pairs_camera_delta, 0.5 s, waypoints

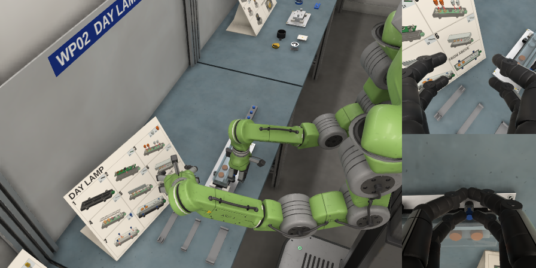R 144 160 1360, 3 67 74, -41 69 -60, 0, tips 18 -7 146, 18 4 146, -18 12 146, -18 -11 146. L -78 134 1149, -17 -10 98, 96 -22 14, 60, tips 18 38 147, 18 -38 147, -18 -38 146, -18 38 146. Base. Camera 1172, -5 -68 -74

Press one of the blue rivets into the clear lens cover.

R: position x=+1 y=+8 z=+10 rotation rx=-0.3 ry=+0.7 rz=-0.7 thumb thumb_x=+0 thumb_y=+8 thumb_z=-4 index index_x=+0 index_y=-12 index_z=-6 middle middle_x=+0 middle_y=-15 middle_z=-7 ring ring_x=+0 ring_y=+14 ring_z=-6 | L: position x=+0 y=+0 z=+0 rotation rx=-0.1 ry=+0.0 rz=+0.0 grip=+1 thumb thumb_x=+0 thumb_y=+0 thumb_z=+0 index index_x=+0 index_y=+0 index_z=+0 middle middle_x=+0 middle_y=+0 middle_z=+0 ring ring_x=+0 ring_y=+0 ring_z=+0 | base forward=+0 left=+0 turn_left=+0.0
